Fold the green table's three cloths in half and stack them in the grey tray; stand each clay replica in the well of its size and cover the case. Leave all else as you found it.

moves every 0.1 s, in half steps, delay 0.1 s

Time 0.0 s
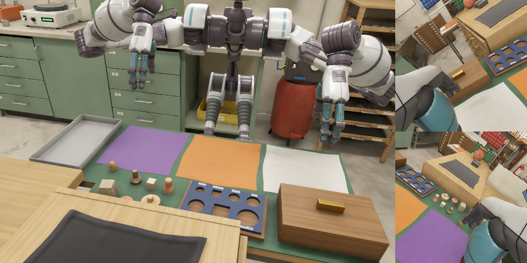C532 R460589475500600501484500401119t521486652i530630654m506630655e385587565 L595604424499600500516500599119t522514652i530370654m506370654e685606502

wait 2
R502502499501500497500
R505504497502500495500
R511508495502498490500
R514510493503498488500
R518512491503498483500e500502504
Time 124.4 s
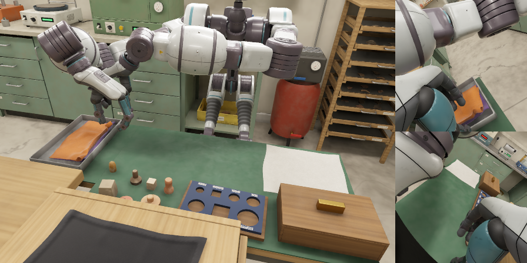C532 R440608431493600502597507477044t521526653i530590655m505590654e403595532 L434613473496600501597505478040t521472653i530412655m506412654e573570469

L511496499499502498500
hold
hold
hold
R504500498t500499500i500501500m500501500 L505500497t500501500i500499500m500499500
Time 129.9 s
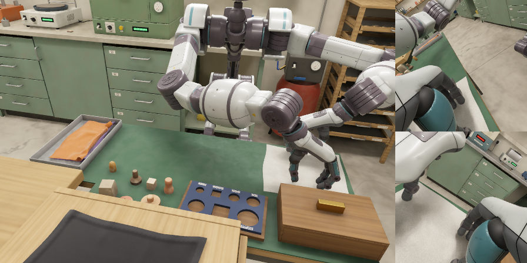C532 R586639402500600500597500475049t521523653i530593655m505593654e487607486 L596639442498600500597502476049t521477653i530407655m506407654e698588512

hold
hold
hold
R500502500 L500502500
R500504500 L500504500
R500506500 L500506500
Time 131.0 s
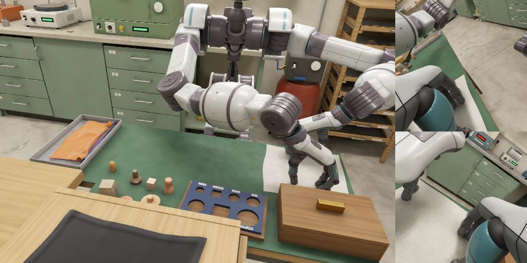C532 R586641402500600500597499475049t521523653i530593655m505593654e487609487 L596641442498600500597502476049t521477653i530407654m506407654e698589512

R500508500 L500508500
R500510500
Li500499500
Rt501499500 Lt501500500
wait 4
L500506500502500499500
Rt501500500
R499508498t501507499i500496499m500498499 L500508500t501493499i500503500m500502500
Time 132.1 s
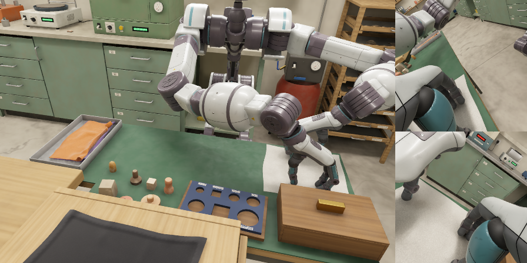C532 R586641402501600499597499475050t521523653i530593654m505593654e487609487 L596641442499600500597501476050t521477653i530407654m506407654e698589512

Rt501514498i500492499m500496499 Lt501486498i500508499m500504499
Rt502519497i500489498m500494499 Lt502481497i500511498m500506499
Ri500490499m500495499 Lt501485497i500510498m500506499
Rt501511498i500491499m500495500 Lt501489498i500508499m500506499
R498508501t500504500m500496500 Lt500496500i500504500m500506500
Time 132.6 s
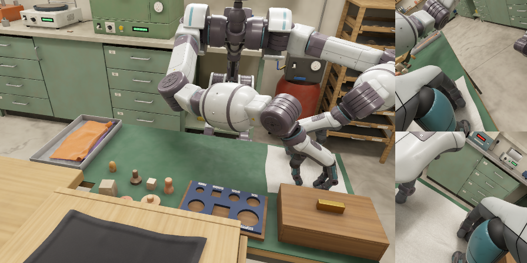C532 R586642402501600499597499475027t523539651i530586653m505587653e487609487 L596641443499600501597502476027t522461651i530417653m506410653e698589512

Rt499499501i500496500 L501506497t500502501i500501501
R497508499t499496501 L501508497t499504502i500499501
Rt499495501i500498500 Lt499504502
R497510499i500498500m500499501 Lt499504502i500498501m500502501
Rt500495501i500500501m500500501 Lt499507502i500497501m500501501
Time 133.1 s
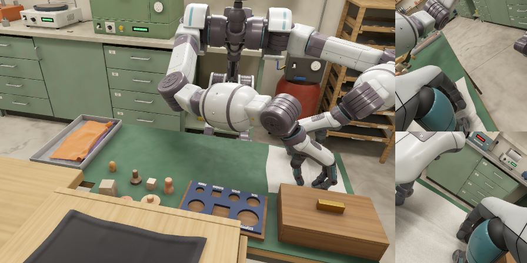C532 R587642402501600499597499475024t522539651i529583654m506584653e487609487 L596641443498600501597502476020t522458651i530420653m506415653e697589512

Rt500493502i500502501m500502501 Lt499510502i500495501m500499501
Rt500493501i500502500 L504508498t499510502i500495501
Ri501503500 Lt499511501i500495501
R499510498t500495501 Lt500511501i500495501
Rt499494501 Lt500510501m500499501
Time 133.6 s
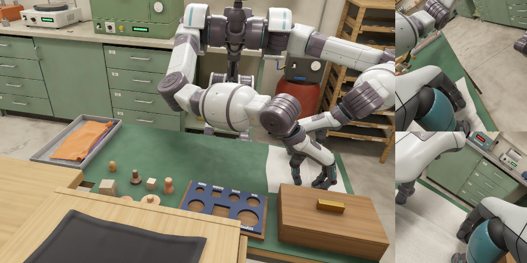C532 R586642402501600499597499475030t522534652i530584654m506585654e487609487 L596641443499600500597501476029t521466653i530417654m506415654e698589512

Rt499494501i500503501 Lt500508501i500495501
Rt499498501i500500501m500498500 L501508497t500501500i500499500
Rt500504500i500498500 Lt500493499i500504499m500502499
Rt501511498i500494499m500496499 Lt501486497i500509498m500504498
R499508498t501516496i500491497m500495498 Lt501481496i500511497m500506498
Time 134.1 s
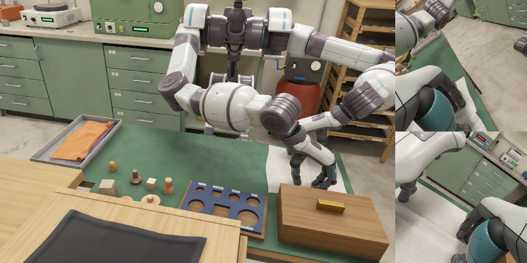C532 R586641402501600499597499475029t522533653i530584654m506583654e487609487 L596641443499600500597501476032t521469653i530417654m506415654e698589512

Rt501515496i500490497m500495498
R496508500i500491498m500496499 Lt501489498i500504499m500503500
R496506500 L500506500i500503500m500503500
R497506499t500503500i500495500m500497500 Lt500496499i500503500m500503500
R499508498 Lt500496499i500504500m500504500
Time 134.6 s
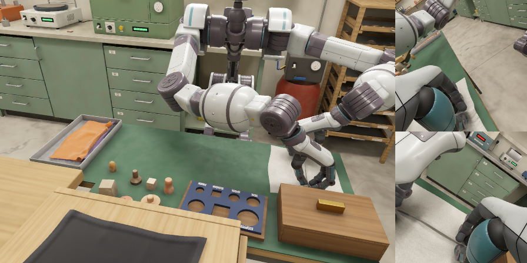C532 R586642402501600499597499475005t523550649i530575652m506577652e487609487 L596642443499600500597501476005t522450649i530427652m506421652e697589512

Rt500503500i500495499m500497500 Li500504499
R497510499t500502500i500496499 L502508499m500504500
Rt499498501i500498500m500499501 Lt500499501i500503500
Rt499496502i500500501 Lt500502502i500500501m500501501
Rt499494502m500500501 Lt500504502
Rt500499501i500498500m500499500 Lt500498500i500503500m500503500
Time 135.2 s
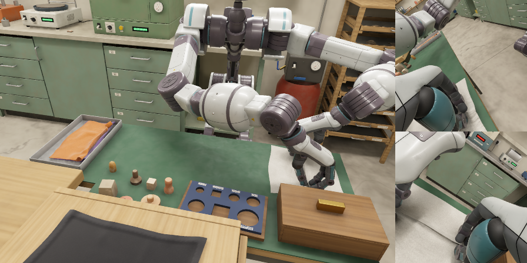C532 R586642402501600499597499475006t522548651i530573653m506574653e487609487 L596642443498600500597502476004t522451651i530429653m506424653e698589512

Rt500500501i500499500 Lt500499500i500502500
R497510499t500505499i500496499m500497500 Lt501494498i500505498m500504499
Rt501511496i500492498m500495499 Lt501491497i500507498m501505499
R499510498t501511496i500491498
Ri500491498 L504508498
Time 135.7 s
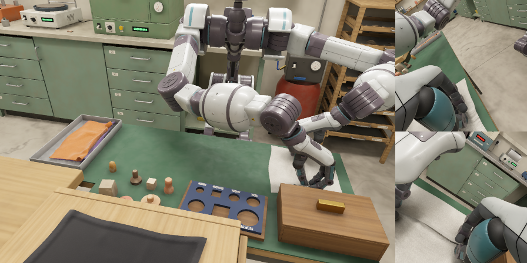C532 R587642402501600499597499475000t522551651i530572653m505571653e487609487 L596641443498600501597502476000t522449651i530429653m506428653e698589512

Rt501509497i500491497m501497499 Lt501491497i500508497m500503499
hold
Ri500491497m500497499
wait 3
R497508499
hold
hold
R497506499 L502506499
R498504501 L502502499
R497498504 L503496501i499508498
R497490504501500502500m501497499 L501490502
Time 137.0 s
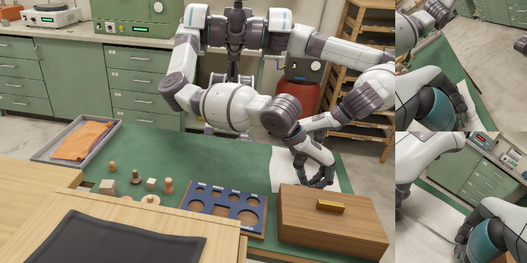C532 R586642403501600500597499475000t523551651i530571654m506570653e487609487 L596641443499600501597501476000t522449651i530430653m506430653e698589512

R500480504t500510497i499491497 L500482504499502498500t501491497i499508498
R503474505501500502500 L500476504t501490497i500508497m500502500
R503472505m500496499 L500472504499500498500
R502470504501500502500 L502470504i500509497m500503500
R500468504i500490497 L501468502t502489496m500503499
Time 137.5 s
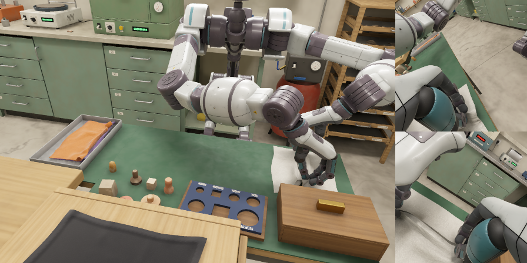C532 R587635404499600500597501475000t523552651i529571654m506570654e487606486 L596635444500600500597500475000t522449651i530430654m506431653e698587512

R501466502t501511496 L501468502
R500466500m500496498 L499466503i499510497
R500466500 L500466500e498484496
R501466502i500490496 L500466500m500503499
R501466502 L500466500t502488496
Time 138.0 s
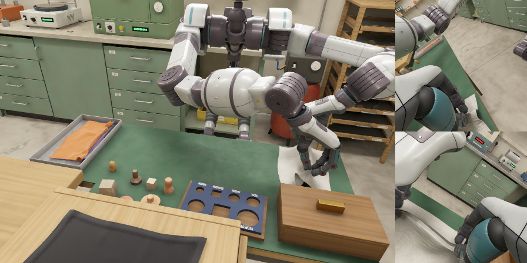C532 R587626404499600500597501475000t523551651i530571654m506569653e487602485 L596626444500600500597500475000t521449651i529431654m506432653e698584512

R500466500 L501468502i500510496
R500468500e500476496 L500466500
R500470500 L500468500
R501470502 L498470501
R501472502 L499472503
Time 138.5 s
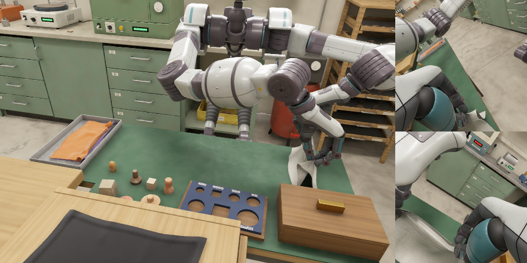C532 R587618404499600500597501475000t523551651i531571654m506569653e487596484 L596618444500600500597500475000t521449651i530431654m506432653e698582511

R501474502 L498474501
R498476501 L498476501
R495476503 L495476503
R488476503 L488476503
R482478504 L482478504
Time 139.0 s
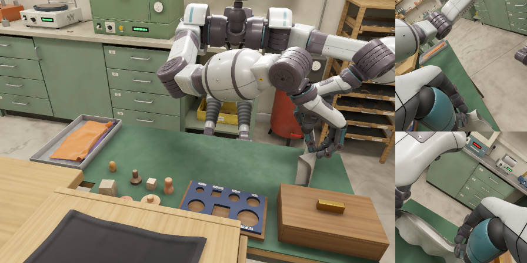C532 R586612405499600500597501475000t523551651i531571654m506569653e487593484 L595612445500600500597500475000t521449651i530431654m506432653e697581510

R478480504 L478480504e490486487
R473482504 L474480506
R469480506 L470480507
R468482508 L468482508
R468484506 L468484506
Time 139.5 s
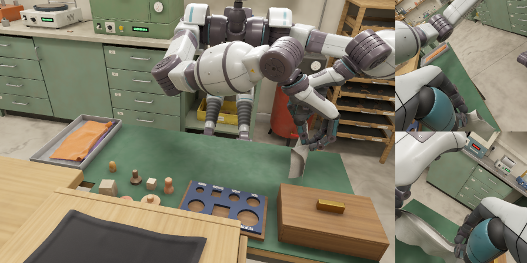C532 R579606407499600500597501475000t523551651i531571654m506569653e481592484 L589606446500600500597500475000t521449651i530431654m506432653e694578506

R469486506 L469486506
R476490505e477492502 L474490506
R480492505 L478492506
R486494502 L486496504
R492496502 L492496502
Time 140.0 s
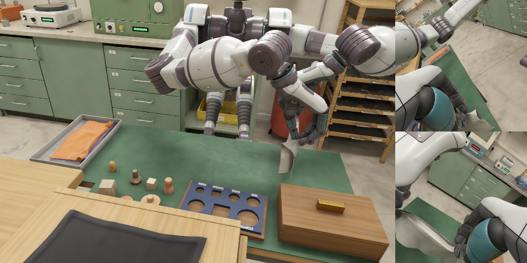C532 R573604408499600500597501475000t523551651i531571654m506569653e476591485 L582604448500600500597500475000t521449651i530431654m506432653e691578503

hold
hold
hold
hold
hold
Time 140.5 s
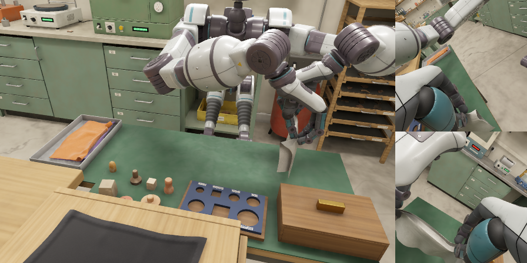C532 R572604408499600500597501475000t523551651i531571654m506569653e475591485 L582604448500600500597500475000t521449651i530431654m506432653e691578503

hold
hold
hold
hold
hold
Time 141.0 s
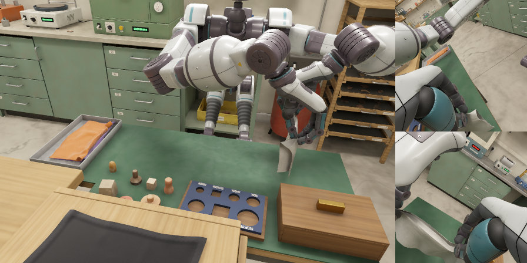C532 R572604408499600500597501475000t523551651i531571654m506569653e475591485 L582604448500600500597500475000t521449651i530431654m506432653e691578503

hold
hold
hold
hold
hold
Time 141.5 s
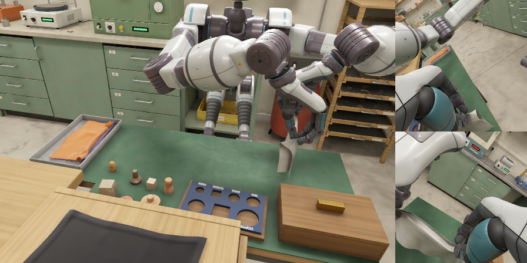C532 R572604408499600500597501475000t523551651i531571654m506569653e475591485 L582604448500600500597500475000t521449651i530431654m506432653e691578503

hold
R494498501 L494500501
R487498501 L487500501
R478498504 L478500504e491492491
R469500506 L469498506
R458498509 L458496509
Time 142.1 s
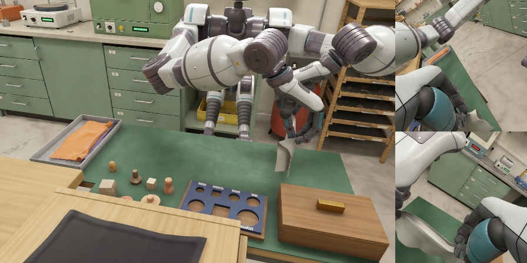C532 R569603408499600500597501475000t523551651i531571654m506569653e472592486 L579604448500600500597500475000t521449651i530431654m506432653e689577501

R450498510 L450498510499500503500
R441496510501500502500 L442498512
R439496511 L440496513e469496472
R437496512 L437496512501500502500e469494472
R435496513 L437496512e467494471
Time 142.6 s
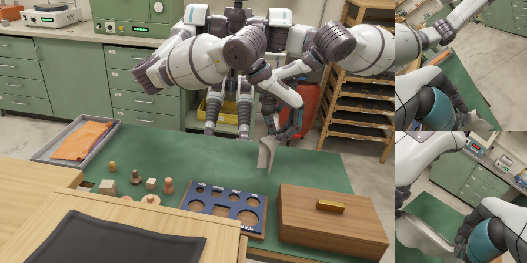C532 R555603411499600500597501475000t523551651i531571654m506569653e461594490 L565603451499600500597501475000t521449651i530431654m506432653e682576494

R437498512 L437498512501500502500e464496471
R436496510 L437496512499500503500e465496472
R437498512 L437498512500500504500e466498474
R437498512 L437498512e463498473
R437498512501500502500 L439496511e464496475
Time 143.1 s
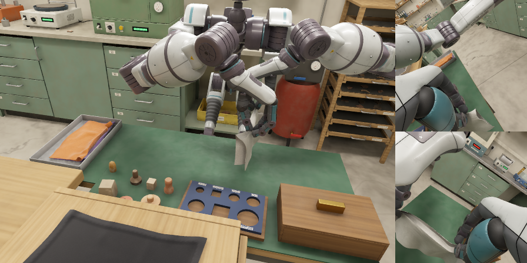C532 R539602414499600500597501475000t523551651i531571654m506569653e449596495 L549602454497600501597503475000t521449651i530431654m506432653e672575487

R437498512 L437498512e461496474
R437496512 L437498512501500502500e456496472
R437498512 L438500514501500502500e457498474
R436498510 L437498512499500503500e458498476
R436496510501498502500 L437496512e456496477
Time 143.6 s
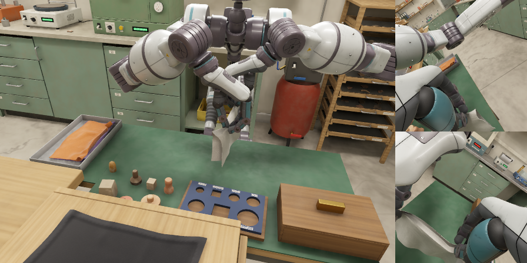C532 R523601418498600500597502475000t523551651i531571654m506569653e438597500 L533602457497600501597504475000t521449651i530431654m506432653e661574480

R437500512 L437498512499500503500e457494478
R437498512 L437498512e457496478
R439500511 L437500512502500504500e455496479
R436500510503500501500 L437502512
R438496509 L436498510499500503500
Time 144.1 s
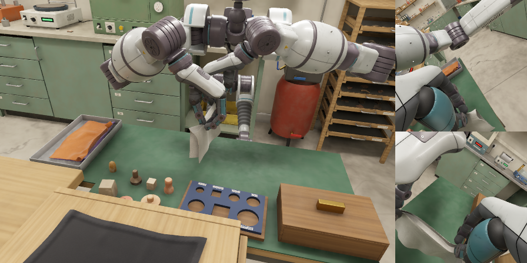C532 R506601421497600500597503476000t523551651i531571654m506569653e429597506 L516601460495600502597506475000t521449651i530431654m506432653e648573474

R436500510e467496524 L437500512499500503500
R439500511501500502500e466494527 L439500511500498504500
R436498510502500504500 L439500511501498506500
R439500511 L439502511501498506500
R438502509500500504500 L439502511501498506500e452496487
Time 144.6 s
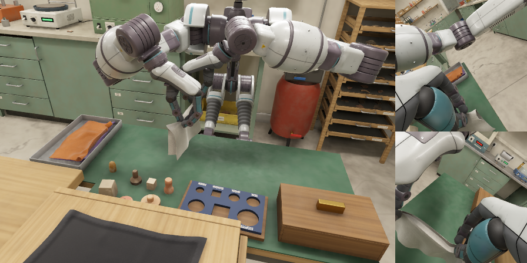C532 R490601423496600501597505476000t523551651i531571654m506569653e421596513 L500601463492600502597509476000t521449651i530431654m506432653e636573470

R436500510500500504500 L437500512
R437498512502500504500 L437498512500498504500
R437500512502500504500 L437500512501498506500
R438502509502500504500 L439502511501498506500e454502491
R438502509502500504500e475490523 L439502511501498506500e455498493
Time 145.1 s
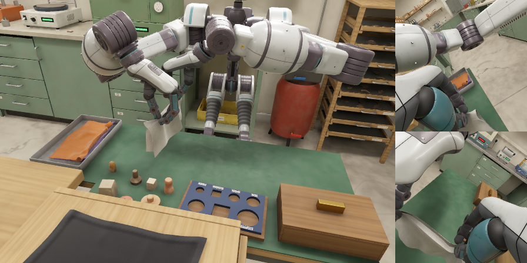C532 R474601426493600502597507476000t523551651i531571654m506569653e414596519 L484601466488599503597513478000t521449651i530431654m506432653e623573467

R438500509502498504500 L436500510499498507500e453498494
R439498511500498504500 L437500512499498507500e451502494
R439500511500500504500 L437502512501498506500e454504495
R438500509502500504500 L439502511501498506500e452504496
R436500510502500504500 L439502511501498506500e450502497
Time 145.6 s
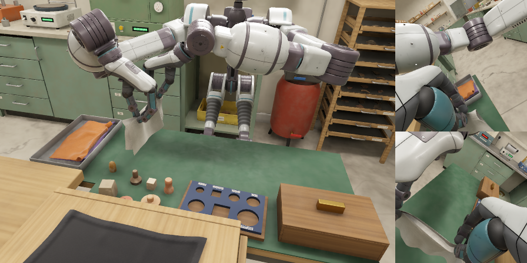C532 R458601429490599502597510477000t523551651i531571654m506569653e409593524 L467601469483598504596518480000t521449651i530431654m506432653e610573466

R438500509503500505500 L439502511501498506500e448502498
R439500511 L437500512e449502500
R438500509500500504500 L437500512501498506500e447502501
R436502510500500504500 L436500510501498506500e448504502
R439502511502498504500 L438502509501498506500e451504503
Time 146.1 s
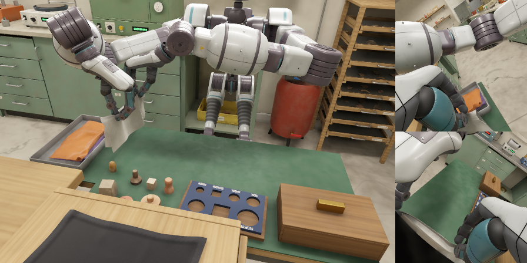C532 R443601431487599503596513477000t523551651i531571654m506569653e405592528 L453601471479598504596521481000t521449651i530431654m506432653e599573465

R438500509502498504500 L439502511499498507500e449502504
R438500509502500504500 L439502511499498507500e449504504
R438500509500500504500 L439500511501498506500e450504506
R438500509501500506500 L439502511501498506500e452506507
R438498509501500506500 L436502510500498509500e449508509
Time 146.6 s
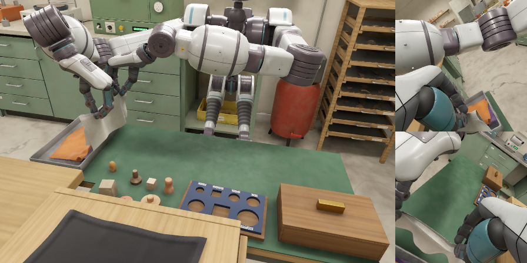C532 R425601434484599504596517478000t523551651i531571654m506569653e401589533 L435602474474596505595527483000t521449651i530431654m506432653e583574467

R439500511503500505500 L439504511501498511500e453514509
R438502509501500506500 L438502509501498513500e456514510
R438502509501498506500 L438504509501498513500e460504510
R438502509501498506500e487472515 L438504509501498511500e460482510
R437502507502500508500e489468514 L440502508501496511500e463462511
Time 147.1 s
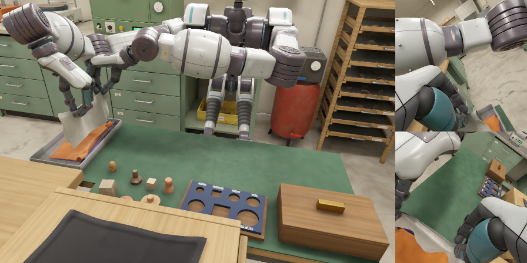C532 R409602437479598505595521479000t523551651i531571654m506569653e399585536 L418602477465594506592535485000t521449651i530431654m506432653e571575470

R438502509502500508500e492476511 L441502510499496512500e462472513
R440504508501500506500 L441504510500498513500e458496513
R440506508501500506500 L440508508501498513500
R439508507502500508500 L437510507501498513500
R439508507502498510500 L438512509501498513500
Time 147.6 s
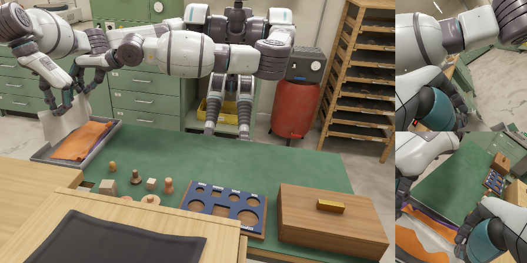C532 R393603439474596506594527479000t523551651i531571654m506569653e397582538 L402603479456590506589544488000t521449651i530431654m506432653e560574473

R448512507502498510500i499490497 L445516510501498513500
R458518504502498508500 L454520506501498513500e469528514
R470526503501500506500 L470526503500498509500e480524509
R483528501500500504500 L481528502e490522507
R490524502502500504500m500496499 L492524502499500503500e493522503
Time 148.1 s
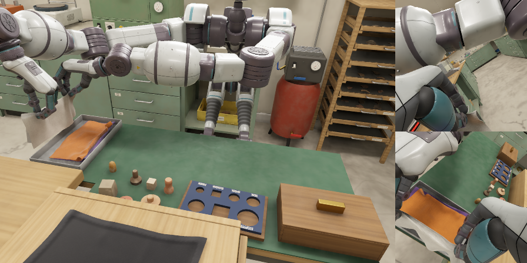C532 R381607441468594507592533480000t523551651i530570654m506569653e397582538 L390608481449586506585552489000t521449651i530431654m506432653e552582477

R496514500 L495516503e499512503
R498506501t500512496 L498506501
R500502500i499490496
hold
Rt501513495
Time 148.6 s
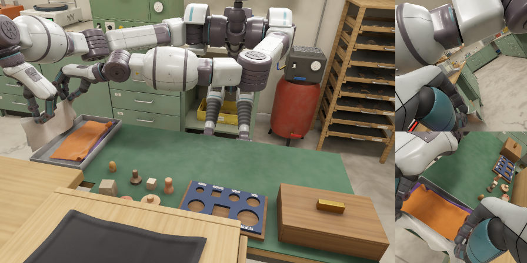C532 R380610441467594508592534480000t523551652i530570654m506568654e397582539 L389611481448585506584552489000t521449651i530431654m506432653e552584477

Ri500489496
hold
hold
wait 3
R502502499 L502502499
R504506500 L504504500
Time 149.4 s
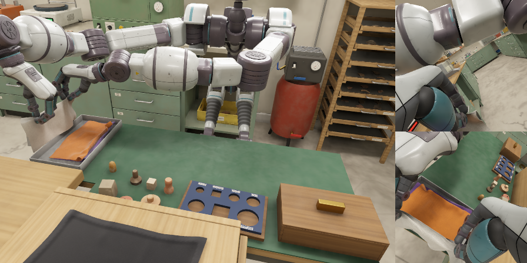C532 R380610441467594508592534480000t523551652i530570654m506568654e397583539 L389611481448585506584552489000t521449651i530431654m506432653e552584477

R506510499 L506508499
R508512498498498501500 L508510498
R513514499 L513514499502498499500
R515518499 L515514499
R519518498499500498500 L519514498501500497500
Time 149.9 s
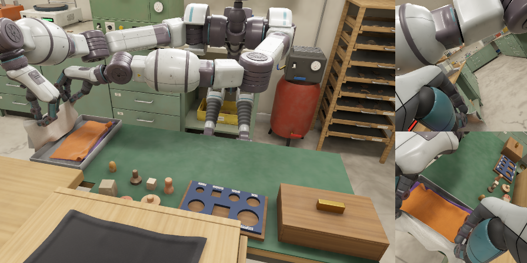C532 R382613441466594507592535481000t523551652i530570654m506568654e397584540 L391613481448585506585552490000t521449651i530431654m506432653e554584476

R522516496 L522514499500502496500
R524516495 L524516495499502494500
R527514496499500498500 L527514496499502494500
R527514496e497504508 L527514496499502494500
R525514497500500496500 L525516497499502494500
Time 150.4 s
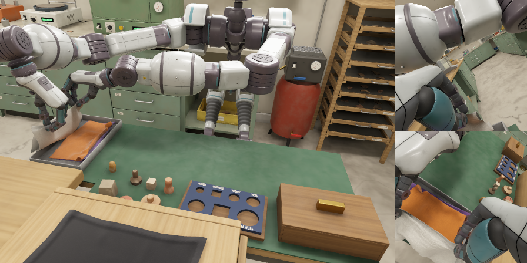C532 R388617440467594506592534481000t523551652i530570654m506568654e396587541 L397617480451587507586549489000t521449651i530431654m506432653e558585474

R523516498 L525516497499502494500e516494492
R523520498500500496500 L523518498499502494500e519494493
R523520498498502496500 L522518496499502494500e515496495
R522518496498500496500 L521518497499502494500
R521518497498500496500 L523518498499502494500
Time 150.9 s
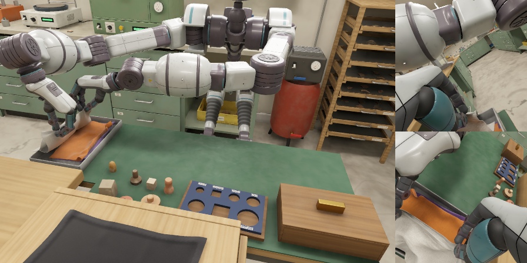C532 R395622439470595506593531480000t523551652i530570654m506568654e396590542 L404622479456590507589544487000t521449651i530431654m506432653e563584472

R522520496500500496500 L523520498500502491500
R522520496499500494500 L522520496500502491500
R522520496 L521518497499502494500
R521520497498500496500 L522518496499502494500
R521518497498502496500 L522518496498502492500
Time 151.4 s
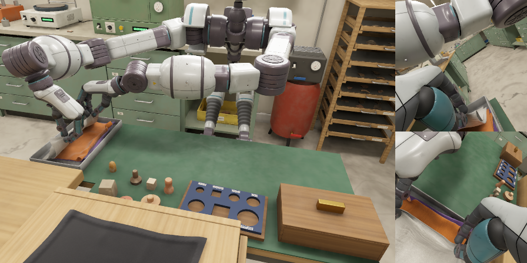C532 R401627438473596505594527480000t523551652i530570654m506568654e396593542 L410627478462592507591539485000t521449651i530431654m506432653e567585471

R522518499498502496500 L522520496498502492500
R522520499500500496500 L521520497498502492500
R519520498500500496500 L519518498499502494500e509494496
R518518496 L518514496499502494500
R514514498498500496500 L516514497499500494500
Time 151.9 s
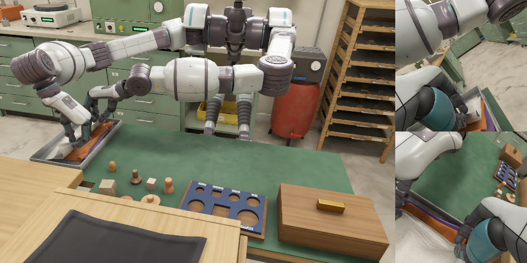C532 R406632437476597505595524479000t523551652i530570654m506568654e396597543 L415632477468594506593533483000t521449651i530431654m506432653e569584470

R513510499 L512510497500500496500
R508508498 L508508498
L505504497499502498500
R502502499
hold
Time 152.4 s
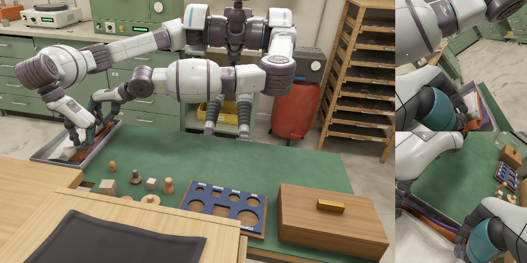C532 R408634437478597504595523479000t523551652i530570654m506568654e396598543 L418634477471595506594530482000t521449651i530431654m506432653e570585470

hold
hold
Rt500510497i499491497m501497499 Lt502490497i500508497m500502500
Rt499501499i500498499m500503500 Lt501499499i500501499m500497500
Rt499491501i500505500m500508500 Lt500509501i500493500m500492501
Rt499487501i500508500m500509500 Lt500513502i500491501m500491501
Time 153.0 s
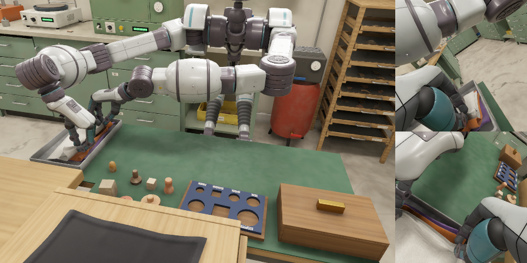C532 R409634437478597504595523479000t523550652i530570654m506570654e396598543 L418634477471595506594530482000t521450651i530431654m506430653e570585470

Rt499488502i500508501m500507501 Lt500512502i500491501
Lt500506501i500496501
Ri500501500 Li500499500
hold
hold
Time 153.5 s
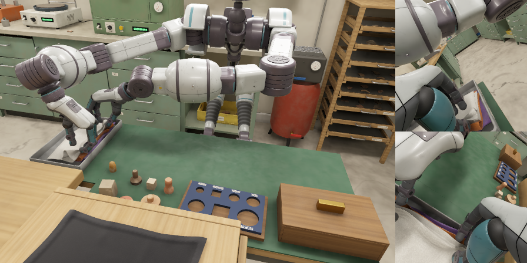C532 R409634437478597504595523479020t521538654i530578654m506578655e396598543 L418634477471595506594530482020t521462653i530422655m506422654e570585470

hold
hold
Rt500501500
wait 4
R502498499501500497500 L502498499499498498500
R504496500499502494500 L504496500499498494500
R508492498498502490500 L506492499498500490500
R511490499497500488500 L510488498497500484500
R516486497498500486500 L514482498496500482500
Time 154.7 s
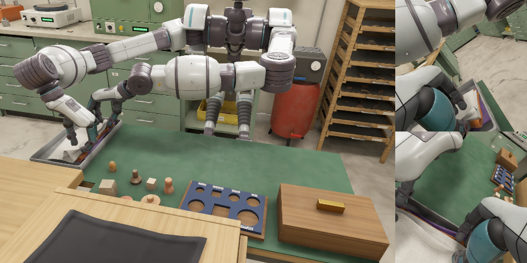C532 R410632437484599503596516478020t521538654i530578654m506578655e396598543 L419633476477597504596523482020t521462653i530422655m506422654e569580470

R521482497497500484500 L519478498496500482500
R523478498498500486500 L523478498497500484500
R525478497499500489500t500499500i500501500m500501500e500494500 L524476495498500486500t500501500i500499500m500498500e501458502
R524478495499500494500t500495500i500505500m500505500 L524476495499500489500t500505500i500495500m500495500
R524476495498500496500 L524474495499500494500
